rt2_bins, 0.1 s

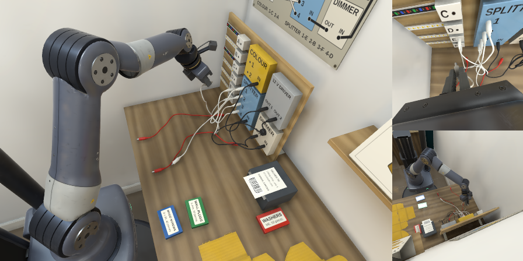R 549 380 194, 51 12 -85, 25 -97 1, 10. Base. Camera 267 -258 719, 24 61 -76, 94 -33 2

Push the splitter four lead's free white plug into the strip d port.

0 144 129 126 128 126 115 255 128 128 128
